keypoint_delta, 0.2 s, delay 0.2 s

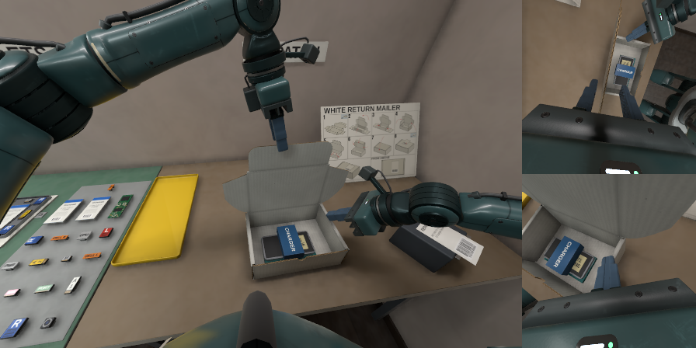R 194 378 303, -49 73 47, 68 -1 73, 0. L 39 169 337, 24 97 4, 14 0 -99, 40. Base. Head -1 38. Camera 1288, 0 61 79, 100 0 0

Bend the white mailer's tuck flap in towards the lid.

R500509503503503496503504496 L511540506493500537505501457 B500500500
